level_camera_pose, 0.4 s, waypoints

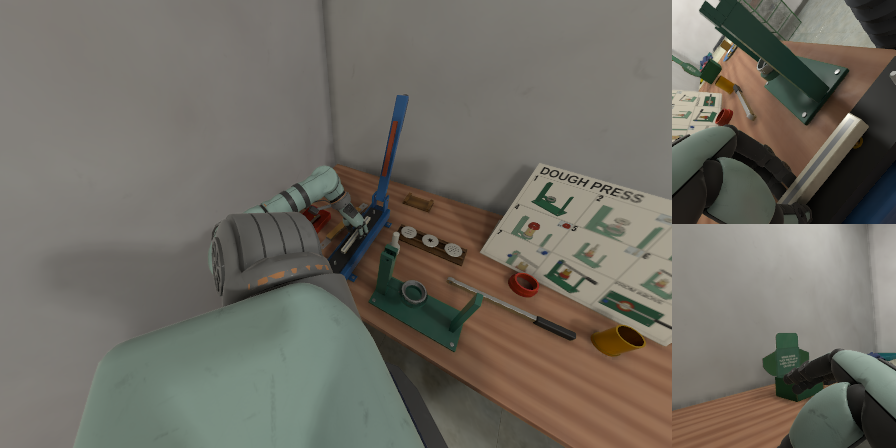R 502 451 -256, 38 47 80, 89 -43 -17, 81, tips 13 -10 103, 18 89 104, 3 90 105. L 26 567 465, 6 100 5, -80 2 60, 13, tips 12 -26 105, 17 -52 105, 3 -51 106. Base. Head 68 46. Camera 644, -5 74 67, 100 7 0
R625613186538547580589457483081t500500500i500500500m500500500 L506642366506600505420502560013t500500500i500500500m500500500 B500500500 E500500

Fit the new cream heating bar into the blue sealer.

L507638367501600502417500556007t500497500i501500501m500503500
